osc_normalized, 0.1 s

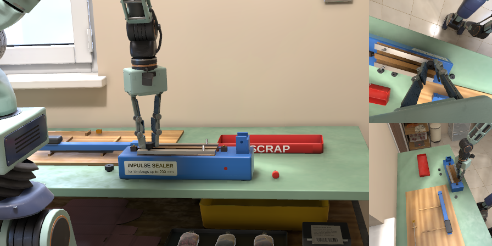R 358 -261 105, 0 1 -100, -54 84 1, 22. Base. Camera -1110 -613 504, 96 17 -23, 16 -99 -5

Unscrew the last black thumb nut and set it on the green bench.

[0.000, 0.000, 0.000, 0.000, -0.003, 0.333, 0.80, 0.000, 0.000, 0.000]
